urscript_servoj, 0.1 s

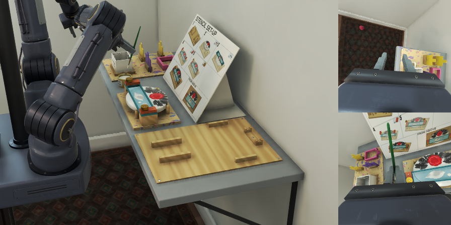R joints -47 61 39 77 91 -76 -65, 403 283 179, 72 14 -68, -4 -97 -25, 5. L joints 79 -10 19 112 -17 27 -136, 248 599 165, 23 49 -84, 96 0 27, 45. Torso joints 447. Base. Camera 42 -1453 838, 25 85 -47, 96 -29 -1
servoj([-0.8204, 1.0703, 0.6870, 1.3427, 1.5854, -1.3223, -1.1286]) # right
rq_move(244) # right
servoj([1.3761, -0.1747, 0.3263, 1.9611, -0.2926, 0.4789, -2.3722]) # left
rq_move(151) # left
set_torso([0.447])
set_base([0.000, 0.000, 0.0000])

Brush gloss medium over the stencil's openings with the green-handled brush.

servoj([-0.7516, 0.9468, 0.6733, 1.6013, 1.5080, -1.2638, -0.9104]) # right
rq_move(254) # right
servoj([1.3764, -0.1745, 0.3263, 1.9613, -0.2932, 0.4780, -2.3718]) # left
set_base([0.000, 0.000, 0.0002])
